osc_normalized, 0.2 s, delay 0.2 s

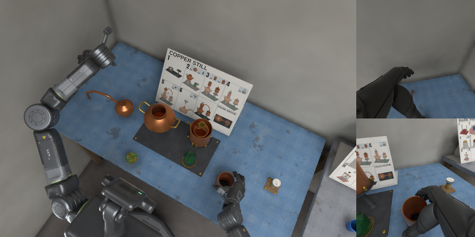R 493 -248 85, 31 57 -76, 87 -49 -2, 94, tips 15 -8 124, 21 101 125, 4 102 125, -13 102 122, -27 98 105. L 627 452 306, 38 5 -92, 23 -97 4, 96, tips 15 20 118, 21 -114 120, 4 -114 121, -13 -115 117, -28 -112 97. Base. Camera 146 -206 1294, 38 21 -90, 49 -87 0

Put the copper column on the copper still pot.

[0.004, -0.001, -0.011, -0.010, 0.003, 0.000, -0.48, 0.000, 0.061, 0.001, 0.000, -0.055, 0.001, 0.000, -0.057, 0.000, 0.000, -0.059, 0.000, -0.001, -0.069, 0.022, 0.000, 0.000, 0.000, 0.000, 0.000, 0.000, -1.00, 0.000, 0.000, 0.000, 0.000, 0.000, 0.000, 0.000, 0.000, 0.000, 0.000, 0.000, 0.000, 0.000, 0.000, 0.000, 0.000, 0.000, 0.000]
